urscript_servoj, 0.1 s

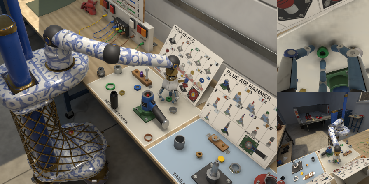R joints 69 86 62 60 109 -68 -50, 499 -410 17, 0 0 -100, -80 -60 0, 53, tips 0 -34 146, 30 17 147, -30 17 146. Torso joints 591. Base. Camera -378 -1334 1231, 43 60 -68, 81 -58 0
servoj([1.2046, 1.4980, 1.0767, 1.0484, 1.8965, -1.1842, -0.8767])
rq_move(160)
set_thumb([0.000, -0.034, 0.146])
set_index([0.030, 0.017, 0.147])
set_middle([-0.030, 0.017, 0.146])
set_torso([0.591])
set_base([0.000, 0.000, 0.0000])

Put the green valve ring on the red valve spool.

rq_move(189)
set_thumb([0.000, -0.024, 0.146])
set_index([0.020, 0.012, 0.147])
set_middle([-0.022, 0.012, 0.146])
set_base([0.000, 0.000, 0.0005])
